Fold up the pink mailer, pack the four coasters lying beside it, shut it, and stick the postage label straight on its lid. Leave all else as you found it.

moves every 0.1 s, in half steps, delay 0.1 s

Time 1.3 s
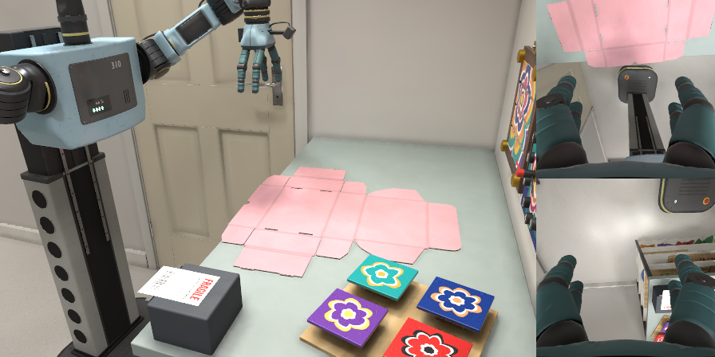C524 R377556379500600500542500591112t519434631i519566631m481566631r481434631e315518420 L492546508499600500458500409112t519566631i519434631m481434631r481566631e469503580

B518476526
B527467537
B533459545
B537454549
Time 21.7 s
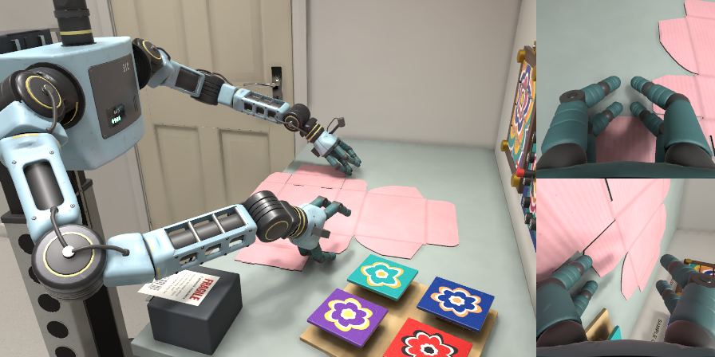C524 R526613444558553561537415539079t518453631i519549631m481549631r481454632e426580374 L556619547572564475473493404011t519514631i519486631m481489630r481514631e447565586

R501502568r500495499 L501502568m500495501
R501502568t500496501 L501502568m500494502
R501502570e512530553 L501502568m500494502
R501502566r500495500e508534561 L500502564m500494502
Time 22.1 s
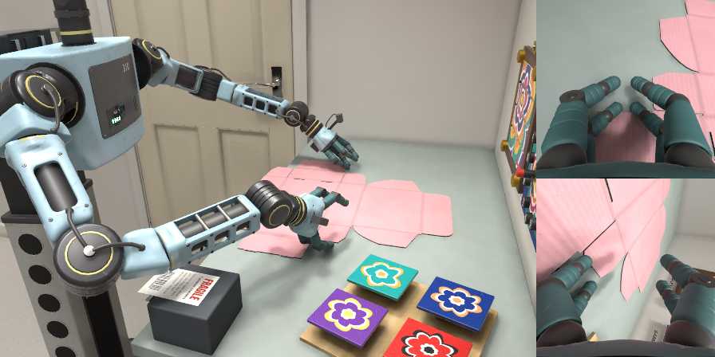C524 R527613455558553561537415539080t518453632i519549631m481549631r481453631e429583380 L556619558573564475473493404011t519514631i519486631m481489630r481514631e446562589

R500504552e502532554 L500502552m500493502
R499502536t501495499e499524540 L500500534
R501496516t501496499i500499500m500499500r500499500e498518526 L503484514500498502500
R502486500t500501499i500493500m500493500r500506500e497512516 L502466500498496504500m500494502
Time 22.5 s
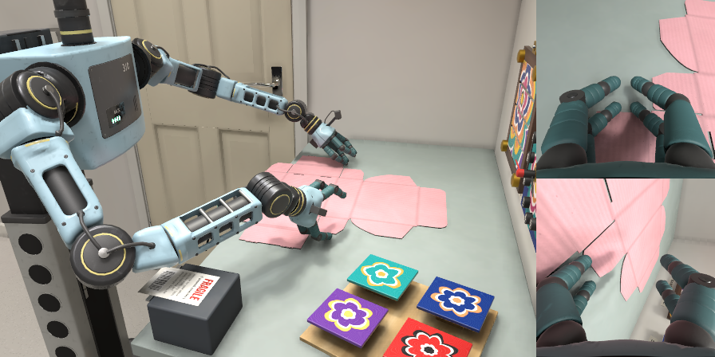C524 R527613463558554561537416539081t518452632i519549631m481549631r481452631e430588388 L556619566573564475473493404011t519514631i519486631m481486631r481514631e445560590

R503478492t500506500i500487500m500487500r500513500e497508510 L479458483487492515500m500498501
R505470486t500501500i500501500m500502500r500499500e500502506 L448462470474486528500m500503500
R509472485502498496500t500498500e504498502 L417474458463480540500m500504499
R517476483504498494500 L399482451457476547500
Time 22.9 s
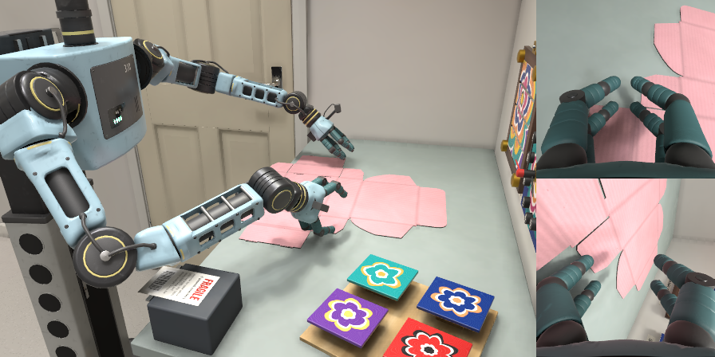C524 R528610462558553561537415539073t519454631i519543631m481543632r481457631e430590390 L552614563567569473480482404011t519514631i519486631m481484632r481514631e443557592

R529484482506496494500 L389488448452474553500
R542490479509496493500i500502500 L387492448450474555500
R550492477509496491500 L387492448450474555500m500501500
R552496478511494491500 L385494446450476555500
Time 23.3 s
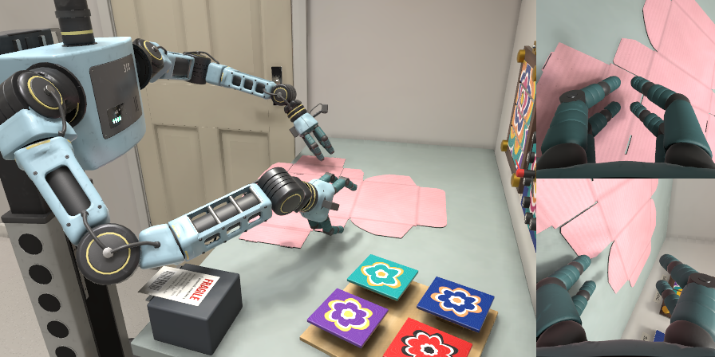C524 R534607459558549565533413536081t519451631i519548631m481549631r481452631e432588390 L535612555551577463503455411011t519514631i519486631m481486631r481514631e437550597

R552494478511494489500 L385492446450476555500
R552496478511494489500 L385494446450474555500
R554494478511496489500 L385494448448474555500
R552496476509496491500 L385494448448474555500t500499500i500502500m500502500r500498500
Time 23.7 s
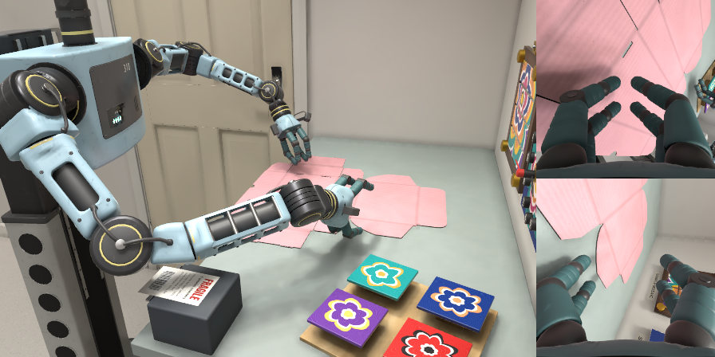C524 R543606456558541570527409532081t519451631i519548631m481549631r481451631e437586393 L516611546535577447532437429011t519514631i519486631m481486631r481514631e430542601

R546500479509496493500 L385494448448474555500i500501500m500501500r500499500
R537504483507496492500 L385494448450474557500
R525512488 L385494450450474557500
R513516493 L391494452452476553500
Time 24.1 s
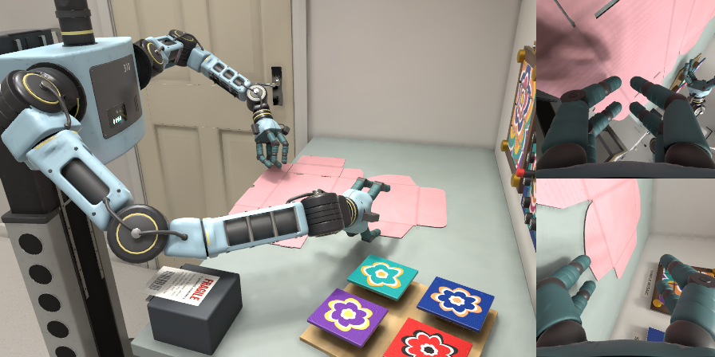C524 R551607453558535573522406528081t519451631i519548631m481549631r481451631e443584398 L497610537522568430561435456009t519513631i519487631m481487631r481513631e425534602

R502514498 L422494465465482538500
R498508498 L457496481
L482498493
hold
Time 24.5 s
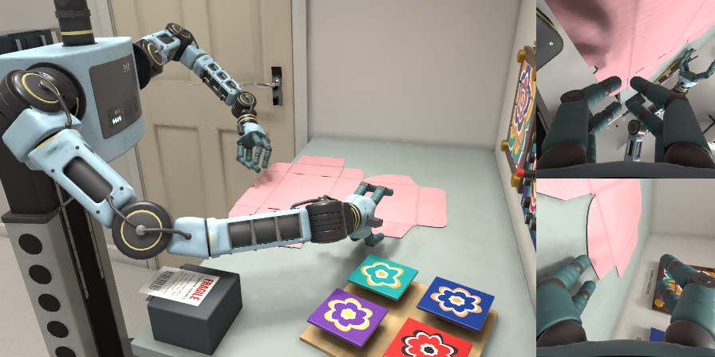C524 R552609452558535574521406528081t519451631i519548631m481549631r481451631e444583400 L485609532517558420577442474009t519513631i519487631m481487631r481513631e422530603

hold
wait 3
R496498496 L496502500
hold
hold
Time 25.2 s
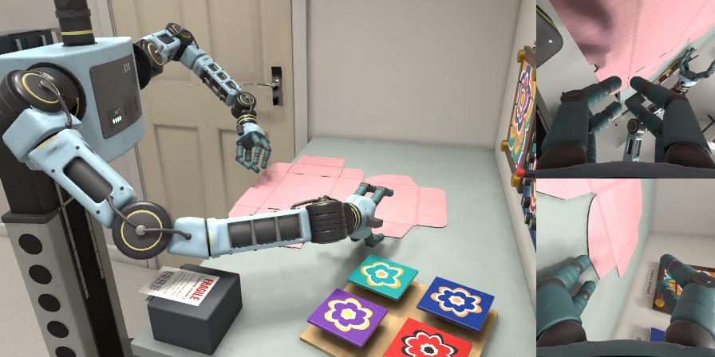C524 R552609452558535573521406528081t519451631i519548631m481549631r481451631e444583400 L485609532516558420578443474009t519513631i519487631m481487631r481513631e422530603

R498498498
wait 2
L498520502500502500500
L500540506500504500500
L502550506
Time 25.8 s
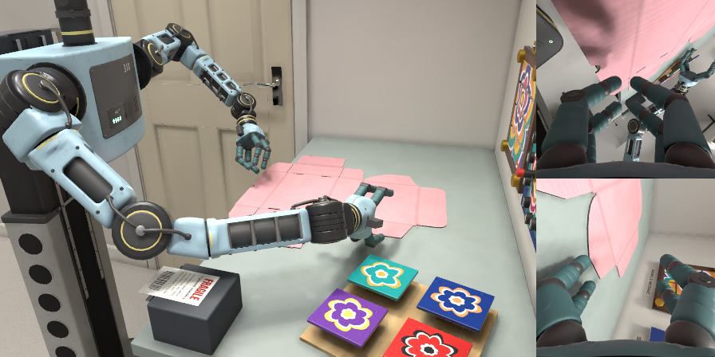C524 R552609452558535573521406528081t519451631i519548631m481549631r481451631e444583400 L484610532516558420578443474009t519513631i519487631m481487631r481513631e422530603

L502546504500504500500
L500538502
R498500502 L496530500
R499504516502502500500 L496520500
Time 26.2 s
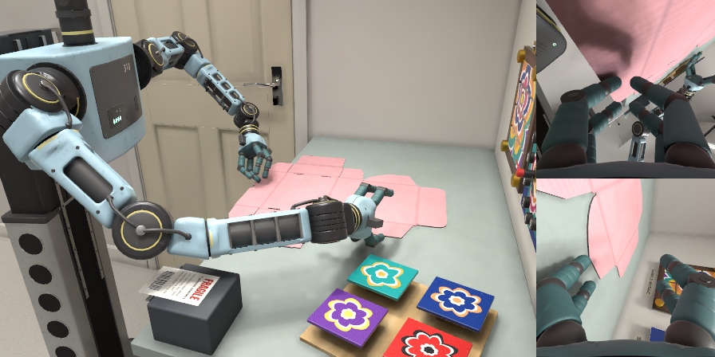C524 R552609452558535573521406528081t519451631i519548631m481549631r481451631e444583400 L485618533514557419577443472008t519513631i519488631m481487631r481513631e425537602

R504510532500504500500 Li500496501
R509514545500504500500 Li500494502
R510510551 Li500493502
R512506551 Li500492503
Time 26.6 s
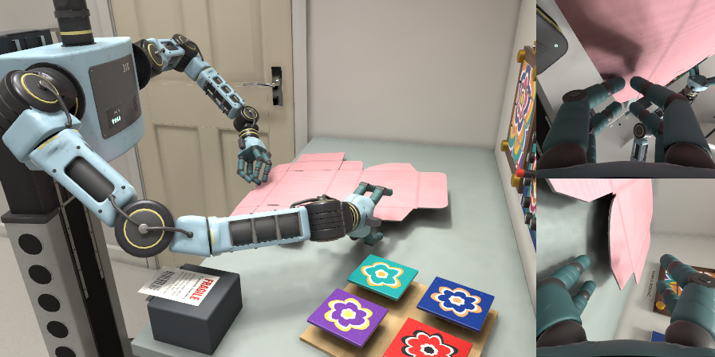C524 R553610456559535573521406527081t519451631i519548631m481549631r481451631e445583402 L484621533514558419577443472005t519513631i519491629m481487631r481513631e425538602

R514502553 Li500492503
R516500553 Li500491503
R517500549 L500498500i500490503
R512500533 L500486500
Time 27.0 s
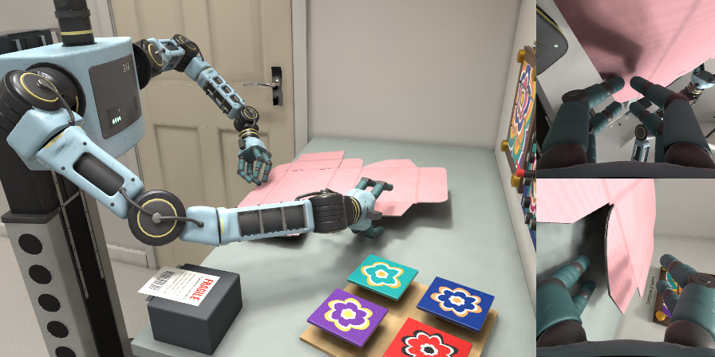C524 R555611465560534573521406527081t519451631i519548631m481549631r481451631e448581409 L485621533514558419577442472005t519513631i519491630m481487631r481513631e425538602

R505498516 L500472500i500489504
L504462496
L515460489i500491503
L542466475i500499500
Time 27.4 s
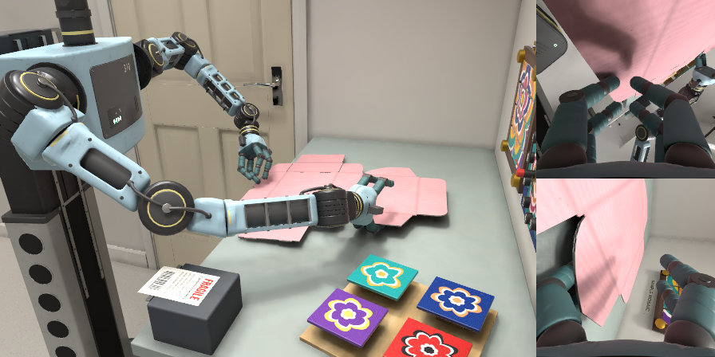C524 R557611470560535572521406527081t519451631i519548631m481549631r481451631e450580412 L485618533514558420577443472013t519513631i519483632m481487631r481513631e425536602

L571478461i500505498
L590490452i500506498
L592500452i500505498
L575516461500498498500i500503499e548568473
